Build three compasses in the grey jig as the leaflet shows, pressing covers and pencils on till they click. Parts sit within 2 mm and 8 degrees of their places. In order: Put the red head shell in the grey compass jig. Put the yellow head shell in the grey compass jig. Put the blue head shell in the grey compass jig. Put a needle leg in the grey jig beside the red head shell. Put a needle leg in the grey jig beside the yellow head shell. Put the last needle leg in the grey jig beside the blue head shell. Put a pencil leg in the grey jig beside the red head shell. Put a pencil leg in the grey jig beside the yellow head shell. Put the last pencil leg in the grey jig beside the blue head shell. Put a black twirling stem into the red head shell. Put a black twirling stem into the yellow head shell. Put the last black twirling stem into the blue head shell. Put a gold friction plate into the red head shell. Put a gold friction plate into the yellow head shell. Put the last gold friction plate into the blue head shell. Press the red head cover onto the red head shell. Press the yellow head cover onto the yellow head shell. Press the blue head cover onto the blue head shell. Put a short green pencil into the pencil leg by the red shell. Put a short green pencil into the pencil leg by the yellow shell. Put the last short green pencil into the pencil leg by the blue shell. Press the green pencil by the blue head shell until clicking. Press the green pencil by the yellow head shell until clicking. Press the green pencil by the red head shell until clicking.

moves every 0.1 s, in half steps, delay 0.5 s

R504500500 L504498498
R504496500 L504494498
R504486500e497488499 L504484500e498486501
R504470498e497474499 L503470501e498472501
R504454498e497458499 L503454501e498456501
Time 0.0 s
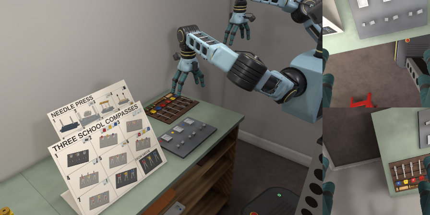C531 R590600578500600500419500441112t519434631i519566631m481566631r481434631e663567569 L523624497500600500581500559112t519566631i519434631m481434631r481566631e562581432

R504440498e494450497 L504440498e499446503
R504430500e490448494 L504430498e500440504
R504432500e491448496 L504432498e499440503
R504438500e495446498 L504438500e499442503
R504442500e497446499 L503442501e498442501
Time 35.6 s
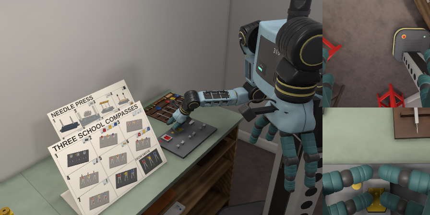C531 R508696531462587533565500576007t519488609i519511609m481512609r481487609e604647527 L554588345500600500482500598112t519566631i519434631m481434631r481566631e629546352

R503484503
R499472508
R485468535e485502520
R469472569500498500500t500498500i500502500m500502500r500498500e471502537
R453482600e458500550
R445490620e452498555
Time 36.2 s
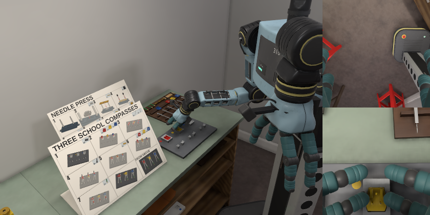C531 R508696531462587533565500576016t519484609i519516609m481516609r481484609e604647527 L554588345500600500482500598112t519566631i519434631m481434631r481566631e629546352

R440494629500498500500e447494559
R440496632e444492558
R438496633500496503500e443488560
R440498632e439484558
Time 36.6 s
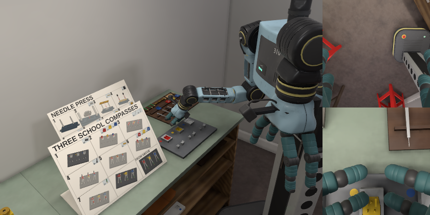C531 R505691537462587533565500576018t519483609i519517609m481517609r481483609e602647530 L555588344500600500482500598112t519566631i519434631m481434631r481566631e629546352

R441498630e437478556
R443500626501498502500e436474552
R450502613500498500500e440474546
R457506597
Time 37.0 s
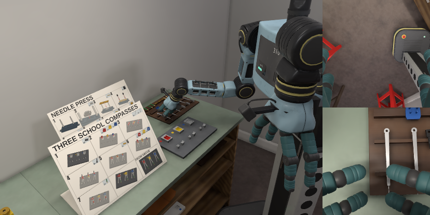C531 R495691557462587532564499577020t519482609i519518609m481518609r481482609e594647539 L554588345500600500482500598112t519566631i519434631m481434631r481566631e629546352

R470508571
R480510548501498502500
R489506527
R497504513
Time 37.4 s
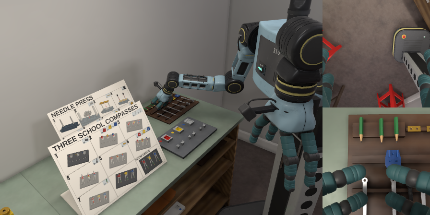C531 R486691577462587532563500578020t519482609i519518609m481518609r481482609e584644548 L554588345500600500482500598112t519566631i519434631m481434631r481566631e630546352

hold
R501500502
hold
hold
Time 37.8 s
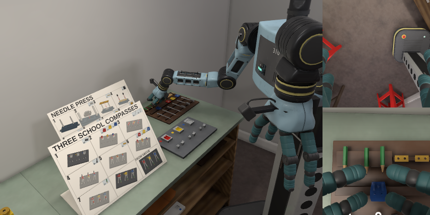C531 R480692589462587531562500578020t519482609i519518609m481518609r481482609e576640553 L554588345500600500482500598112t519566631i519434631m481434631r481566631e630546352

R502510499
R502520499
R502526499500502500500
R503526500
R503520500
R503514500
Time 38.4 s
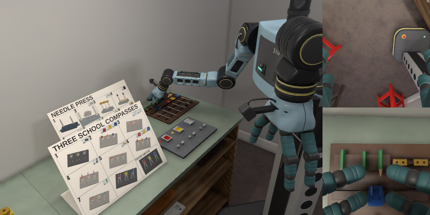C531 R480693590461587531562500578020t519482609i519518609m481518609r481482609e575640553 L554588345500600500482500598112t519566631i519434631m481434631r481566631e630546352

R502508499
hold
hold
Rt500505500i500495500m500495500r500505500
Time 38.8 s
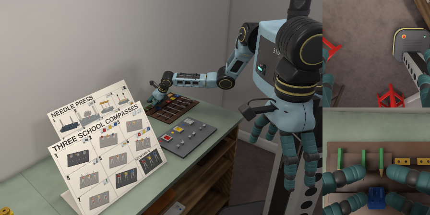C531 R480696590461587532563500578020t519482609i519518609m481518609r481482609e575640552 L554588345500600500482500598112t519566631i519434631m481434631r481566631e630546352

hold
Rt500505500i500495500m500495500r500505500
Rt500505500i500495500m500495500r500505500
Rt500505500i500495500m500495500r500505500
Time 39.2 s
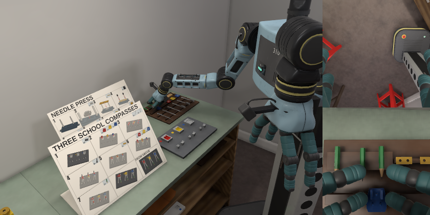C531 R480698589461587532563500578020t519482609i519518609m481518609r481482609e574640552 L554588345500600500482500598112t519566631i519434631m481434631r481566631e630546352

Rt500505500i500495500m500495500r500505500
Rt500505500i500495500m500499500r500505500
Rt500505500i500495500m500500499r500500499
R501500502t500500499i500499499m500497498r500503498
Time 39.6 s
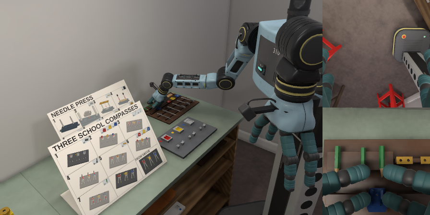C531 R480698589461587532563500578011t519487609i519514609m481514609r481486609e574640552 L554588345500600500482500598112t519566631i519434631m481434631r481566631e630546352

R501496502t500501498i500498497m500494496r500505496
R501488502t500500499i500499498m500496498r500503498
R504478499t500501499i500498498m500495497r500504497
R506472498i500499500m500496498
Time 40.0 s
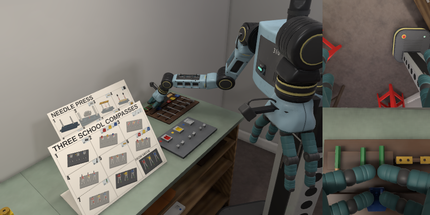C531 R480698589461587532563500578000t519493609i519508609m481511610r481489610e574640552 L555588345500600500482500598112t519566631i519434631m481434631r481566631e630546352

R512470493t500500499i500499499
R515474487
R514482489r500503498
hold
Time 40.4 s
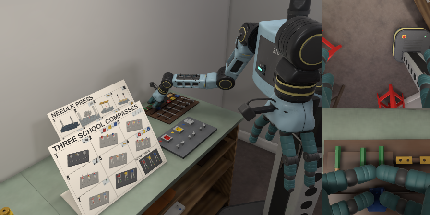C531 R480698589462587532563500578000t519494609i519507608m481511610r481490610e575640552 L554588345500600500482500598112t519566631i519434631m481434631r481566631e630546352

hold
R503498500
hold
hold
